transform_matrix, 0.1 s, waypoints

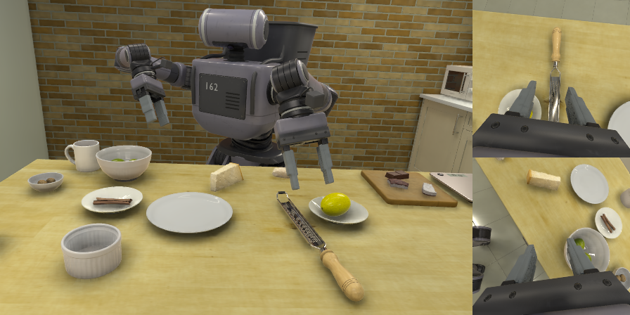R 524 60 138, 17 55 -82, 92 21 33, 56. L 610 568 117, 25 44 -86, 62 -76 -20, 54. Camera 1198 787 362, -79 -53 -32, -57 82 5
right matrix: -0.352 0.920 0.172 0.524 0.809 0.207 0.550 0.060 0.470 0.333 -0.817 0.138; gripper: 0.056
left matrix: 0.743 0.620 0.253 0.610 0.482 -0.758 0.440 0.568 0.465 -0.205 -0.862 0.117; gripper: 0.054

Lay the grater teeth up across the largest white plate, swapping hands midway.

right matrix: -0.250 0.962 0.107 0.520 0.796 0.141 0.588 0.069 0.551 0.233 -0.801 0.139
left matrix: 0.678 0.680 0.278 0.614 0.582 -0.728 0.362 0.575 0.449 -0.084 -0.890 0.094
